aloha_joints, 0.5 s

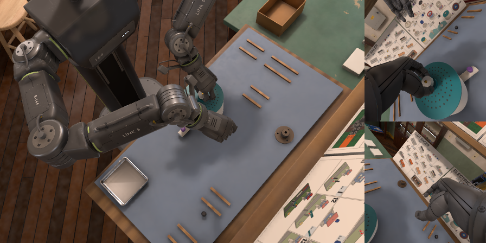R joints 101 26 -88 89 81 -64 47, 583 1 1103, -6 16 -98, 92 39 0, 26, tips 12 12 104, 12 66 105, 6 36 62, -8 34 55, -18 32 50. L joints 128 29 -129 131 63 -60 107, 443 76 1001, -1 0 -100, -100 5 1, 21, tips 12 -20 104, 20 -53 105, 5 -54 105, -9 -36 47, -18 -35 43. Torso joints 714. Base. Camera 775 -229 1904, -33 20 -92, 72 69 -11
[2.239, 0.498, -2.247, 2.290, 1.104, -1.047, 1.869, 0.27, 0.012, -0.020, 0.104, 0.020, -0.053, 0.105, 0.005, -0.054, 0.105, -0.009, -0.036, 0.047, -0.018, -0.035, 0.043, 1.770, 0.459, -1.532, 1.546, 1.421, -1.111, 0.821, 0.32, 0.012, 0.012, 0.104, 0.012, 0.066, 0.105, 0.006, 0.036, 0.062, -0.008, 0.034, 0.055, -0.018, 0.032, 0.050, 0.714, 0.000, 0.000, 0.000]

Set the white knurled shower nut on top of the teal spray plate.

[2.063, 0.803, -2.154, 2.134, 1.647, -0.574, 0.164, 0.08, 0.014, -0.035, 0.101, 0.019, -0.047, 0.103, 0.005, -0.047, 0.102, -0.009, -0.036, 0.047, -0.018, -0.035, 0.043, 1.770, 0.457, -1.531, 1.542, 1.422, -1.112, 0.819, 0.32, 0.012, 0.013, 0.104, 0.012, 0.066, 0.105, 0.006, 0.036, 0.062, -0.008, 0.034, 0.055, -0.018, 0.032, 0.049, 0.714, 0.000, 0.000, 0.000]
